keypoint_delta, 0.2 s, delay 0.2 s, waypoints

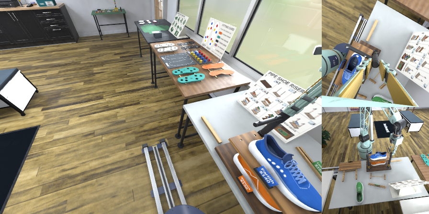R 526 351 313, 0 100 0, 80 0 59, 31. Base. Head 37 48. Camera 731, 0 74 67, 100 0 0

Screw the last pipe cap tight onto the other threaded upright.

R500500500521500532479500469 B500500500 E495500
